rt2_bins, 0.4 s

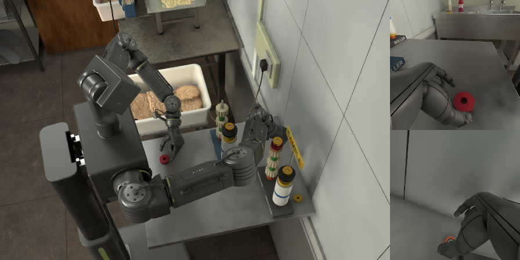R 640 32 93, 1 19 -98, 92 -38 -6, 37, tips 13 5 105, 12 73 105, 6 36 63, -8 33 56, -18 33 50. L 226 151 33, -59 -22 -78, -35 94 0, 34, tips 13 -7 104, 13 -71 106, 6 -36 62, -8 -34 55, -18 -33 50. Base. Camera 91 -784 1476, 16 57 -81, 95 -32 -4

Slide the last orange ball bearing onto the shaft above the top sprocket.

0 122 108 98 129 119 113 138 128 128 128 128 128 128 128 128 128 128 128 128 128 128 128 128 128 128 128 128 128 147 128 128 128 128 128 128 128 128 128 128 128 128 128 128 128 128 128 128
